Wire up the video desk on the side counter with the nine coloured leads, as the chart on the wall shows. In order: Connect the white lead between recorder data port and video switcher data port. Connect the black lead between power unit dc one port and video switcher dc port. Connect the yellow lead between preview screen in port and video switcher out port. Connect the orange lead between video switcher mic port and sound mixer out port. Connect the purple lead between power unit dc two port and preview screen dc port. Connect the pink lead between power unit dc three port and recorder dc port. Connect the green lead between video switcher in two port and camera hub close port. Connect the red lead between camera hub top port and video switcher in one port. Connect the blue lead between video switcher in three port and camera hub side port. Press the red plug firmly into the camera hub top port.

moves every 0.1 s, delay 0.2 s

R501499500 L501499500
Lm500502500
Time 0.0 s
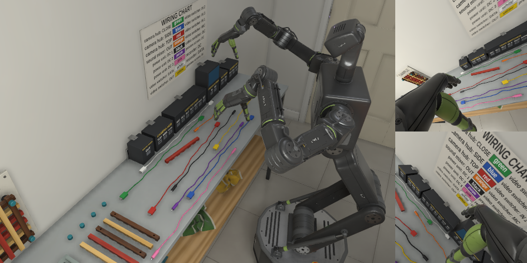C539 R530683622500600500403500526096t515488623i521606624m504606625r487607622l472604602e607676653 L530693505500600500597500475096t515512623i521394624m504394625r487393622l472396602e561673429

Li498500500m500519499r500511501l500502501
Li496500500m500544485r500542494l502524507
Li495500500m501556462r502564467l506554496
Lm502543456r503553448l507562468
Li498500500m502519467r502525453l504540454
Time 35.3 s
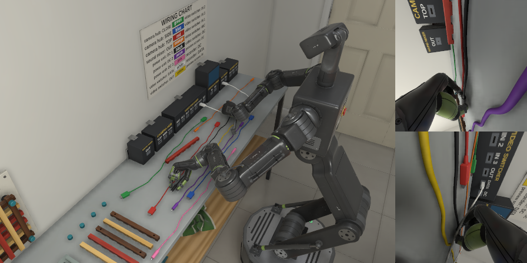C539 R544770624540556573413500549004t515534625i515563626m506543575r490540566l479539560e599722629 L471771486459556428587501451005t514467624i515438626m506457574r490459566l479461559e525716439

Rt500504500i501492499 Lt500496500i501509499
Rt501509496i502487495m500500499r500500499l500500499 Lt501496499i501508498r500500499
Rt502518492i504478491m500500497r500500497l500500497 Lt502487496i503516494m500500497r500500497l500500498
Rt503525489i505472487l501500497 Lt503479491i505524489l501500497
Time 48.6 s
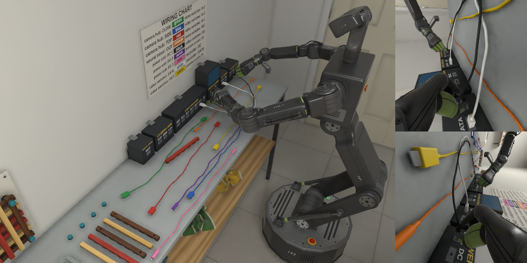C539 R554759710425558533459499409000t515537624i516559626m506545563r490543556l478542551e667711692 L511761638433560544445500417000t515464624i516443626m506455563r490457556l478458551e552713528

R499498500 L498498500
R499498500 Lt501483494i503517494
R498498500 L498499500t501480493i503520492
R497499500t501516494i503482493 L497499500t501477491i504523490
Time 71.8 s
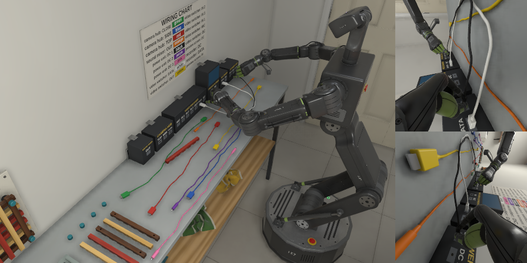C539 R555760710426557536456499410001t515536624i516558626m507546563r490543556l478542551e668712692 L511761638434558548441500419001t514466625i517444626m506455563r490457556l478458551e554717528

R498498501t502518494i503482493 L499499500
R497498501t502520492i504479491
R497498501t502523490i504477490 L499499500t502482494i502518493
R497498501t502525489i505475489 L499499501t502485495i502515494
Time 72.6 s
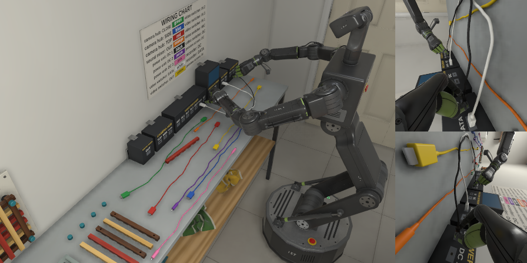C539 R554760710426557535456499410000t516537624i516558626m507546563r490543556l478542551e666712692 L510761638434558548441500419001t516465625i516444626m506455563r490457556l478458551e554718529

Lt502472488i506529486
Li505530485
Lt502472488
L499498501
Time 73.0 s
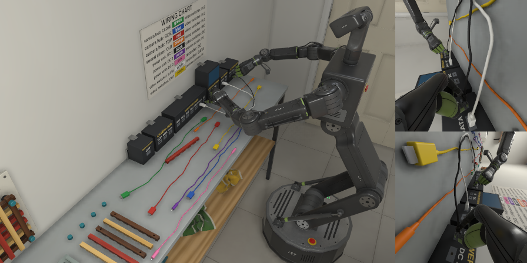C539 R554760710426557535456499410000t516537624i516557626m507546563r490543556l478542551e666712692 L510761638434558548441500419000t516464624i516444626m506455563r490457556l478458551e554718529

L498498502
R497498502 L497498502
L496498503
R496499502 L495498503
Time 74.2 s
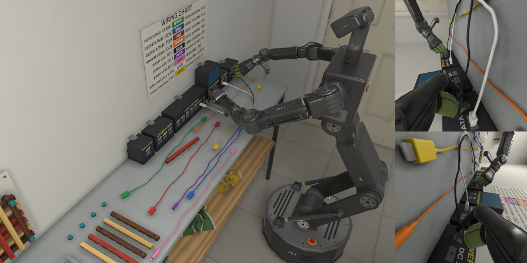C539 R553760711426558535456499410000t517537624i516557626m507546563r490543556l478542551e664712691 L508760640434558548441500419000t518464624i517444626m506455563r490457556l478458551e554718532

hold
R498499501 L498499501e499496499
R500499500 L500499500
R502500499t500527488 L503499500
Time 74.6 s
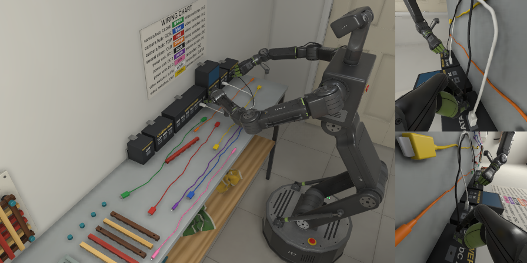C539 R552760711426557535456499410000t517537624i516557626m507546563r490543556l478542551e664712691 L508761640434558548441500419000t518464624i517444626m506455563r490457556l478458551e554718532

R503500498 L505499499
R503499498
Rt501524490i505475489
Rt499516494i503483493 L504498499
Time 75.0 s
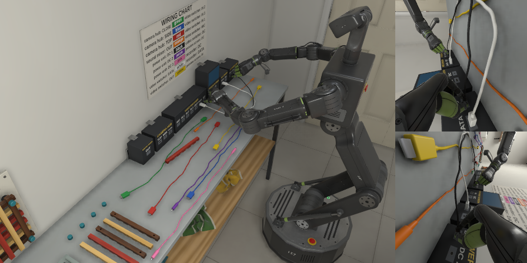C539 R553760711426557536456499410000t516537624i516557626m507546563r490543556l478542551e666712692 L509761640434558548442500419000t516464624i516444626m506455563r490457556l478458551e553717530

Rt499512495i503486495
Rt499514495i503484494
Rt500510497i502489497 Lt499478491i504524489
Rt500504499i500496499 Lt499493498i501508497
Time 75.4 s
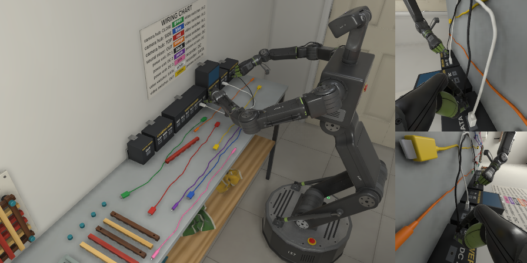C539 R553760711426557536456499410000t515536624i516558626m507546563r490543556l478542551e666712692 L509761640434558548442500419000t516464624i516444626m506455563r490457556l478458551e553717530

Rt500499500i499501500 L503498500t500501500i500499500
R501498499t500497500i499503500 Lt500503500i499497500
Rt500496500i499505500 L502498499t500504500i499495500
R501495498t501494500i500506499m500498504r500498504l500498503 L501496498t500506499i499491499m500501505r500502504l500501504
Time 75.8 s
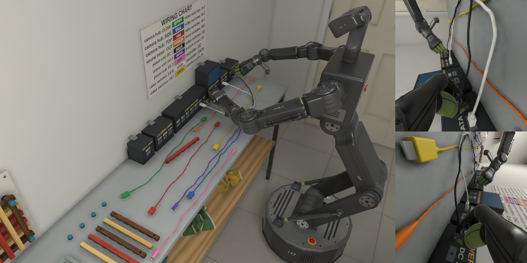C539 R553760711426557536456499410002t515535624i516559626m507546563r490543556l478542551e666712692 L509761640434558548442500419002t515466625i516443626m506455563r490457556l478458551e554717530

R503492497t501496500i500504499m500497505r500499504l500499503 L503492497i499493499m500500505l500501503
R509485494m500499505r500498507l501498506 L509484493t500501500i500496500m500500505r500502507l501502506
R516479489m499500503r500500504l501499503 L517478488m500500502r500500504l500501502
R523474485500500501500i500499500m499500502r500500504 L525474483i500501500m500502505r500500504l500500502
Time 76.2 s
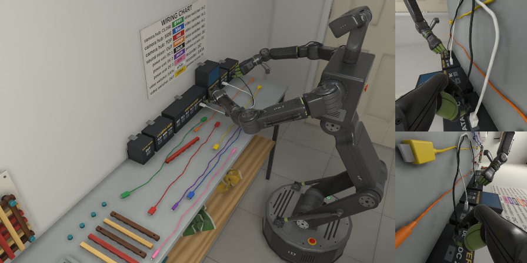C539 R554758710426557536456499410009t515529624i515565625m507543567r490542559l478541553e669710693 L510759639434558548441500419012t515472624i515435625m506455567r490459559l478459553e553715528

R527474483m499501504r500500502l500500502 L530473482l500500502
R523480486m500501504r500500502e522483506 L525479485m500501504r500500502
R514487490m500501504r500500502 L516487490m500500502r500500502
R506494495r500500502l500500502 L507494495m500499502l500500502
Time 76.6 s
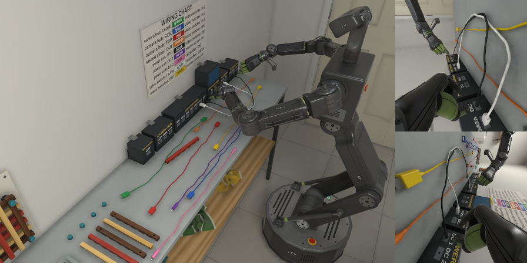C539 R564748704426556536456499410010t515529624i515564625m506544570r490541564l478540557e682702696 L521748632434557548441500419010t515471625i515436625m506457572r490459564l478460557e552711517

Rm500500502r500499501 Lr500501501
R500499499r500499501 Lr500501501
Rl501499501 Ll501501501
hold
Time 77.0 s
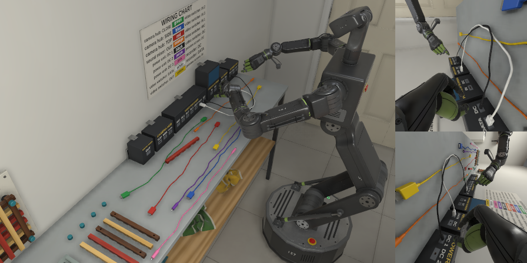C539 R567746703426557536456499410010t515529624i516564625m506544573r490541566l478540559e684701697 L523746631434558548441500419010t515471625i515436625m506456574r490459566l478460559e552711516

hold
L501499499
L501499499
hold
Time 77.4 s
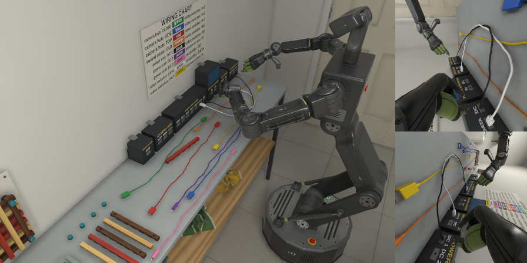C539 R567746703426557536456499410010t515529624i516564625m506544574r490540566l479539560e684701697 L523746631434558548441500419010t515471625i515436625m506456574r490460566l479461560e552711516

hold
R502499498499502500500t500496500i500504500 L501499495500497500500t500504500i500496500
R503499497499506499500 L501499490500494499500
R506499496498510499500 L501500482501489498500
R507499495497513499500m500499500 L500501477501486497500
R506499495498512499500i499501500 L499500480501487497500
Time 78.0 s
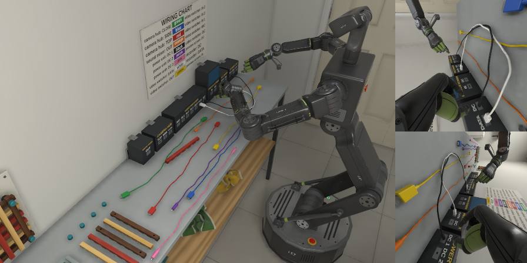C539 R568746702430558541448497414015t515526624i516567625m506544574r490540566l479539560e686698697 L523746627431559542449501414015t515474625i515432625m506456575r490460566l479461560e553714512

R504498496499508500500 L499499486501491498500
R504500494498505500500e500491500 L499501488500492499500
R504501491497504499500e504508499 L500500488500493499500
R505501495497507499500e508520498 L501500488500492499500
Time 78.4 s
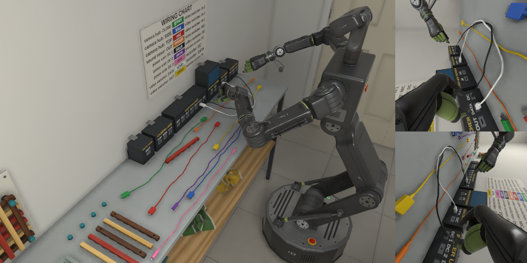C539 R570747701436560548437496422015t515525624i515568625m506543574r490540566l479539560e686690698 L523746619427561531464503407016t515475625i515432625m506456575r490460566l479461560e556719508

R507501497498510498500e509526497 L500501483500489498500
R507499497498513498500 L499499479501486497500
R508500495497516499500 L499501475501484497500
R508500495497517499500 L499501473501482497500
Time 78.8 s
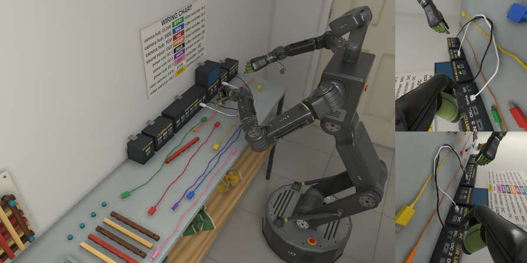C539 R573748700445563555426495433015t515525624i515568625m506543574r490540566l479539560e690700697 L522747612425563519479505402016t515475625i515432625m506456575r490460566l479461560e559722505

R508500495497517499500 L498501472501482496500
R508500494497517499500 L498501472501482496500
R508501494497517498500 L498501472500481496500
R508500495497517498500 L499501472500481496500
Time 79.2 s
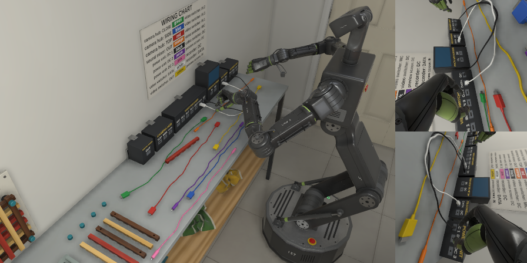C539 R577748699462567564411493455015t515525624i515568625m506543574r490540566l479539560e690707695 L521748599426567500507507400016t515475625i515432625m506456575r490460566l479461560e562726501

R508500495496517498500 L498501472500482497500
R508501495496517498500 L498501472500482497500
R508501495497517499500 L498500472501481496500
R508500496497517499500 L498501473501481496500e501500498
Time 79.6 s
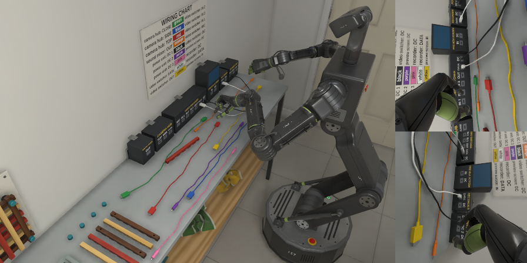C539 R581749697479571567403493476015t515525624i515568625m506543574r490540566l479539560e688710694 L521749588432571483531507405016t515475625i515432625m506456575r490460566l479461560e564727499

R508500495497516498500 L497501472500482496500
R508501495497516498500 L498501472500482496500
R509501496497517498500 L498502472500482496500
R509501497497517498500 L497502472500482497500
